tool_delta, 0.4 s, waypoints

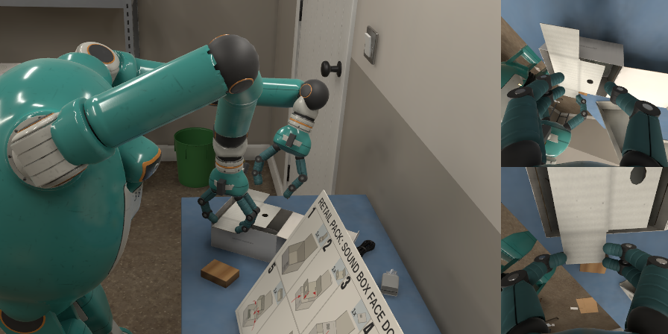R -23 745 1162, -1 100 0, 91 1 -41, 49, tips 0 -33 133, 12 33 135, -12 33 135. L 83 694 1266, -36 88 -31, 90 24 -37, 59, tips 0 39 146, 12 -37 147, -12 -38 147. Base. Camera 834, 2 46 89, 100 -4 0

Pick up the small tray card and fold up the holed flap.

R500500500500500500485t500516493i500488497m500488497 L492505502502498503501t500501500i500500500m500500500 B500500500
